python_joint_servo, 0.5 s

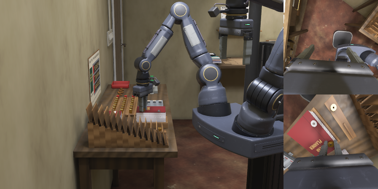R joints 21 16 1 120 -30 40 -121, 352 -336 100, 0 0 -100, 84 55 0, 20. L joints 19 -11 18 84 -17 105 -6, 303 327 443, 0 0 -100, 0 -100 0, 110. Torso joints 567. Base. Camera 981 1257 619, -35 -90 -25, -93 37 -1
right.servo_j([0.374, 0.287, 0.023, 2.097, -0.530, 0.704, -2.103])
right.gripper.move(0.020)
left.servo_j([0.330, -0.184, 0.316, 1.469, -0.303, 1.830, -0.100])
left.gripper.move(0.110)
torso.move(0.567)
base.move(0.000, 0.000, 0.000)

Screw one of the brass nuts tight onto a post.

right.servo_j([0.194, 0.291, -0.189, 2.097, -0.442, 0.676, -0.999])
right.gripper.move(0.000)
